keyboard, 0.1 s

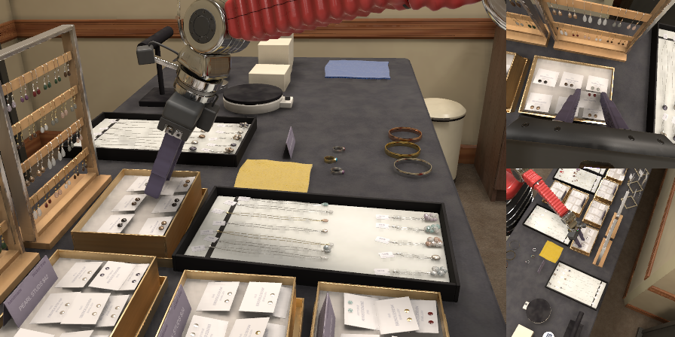R -167 394 786, -42 91 6, 14 0 99, 49. Camera 1210, -1 43 90, 100 3 0

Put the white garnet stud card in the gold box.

> z10
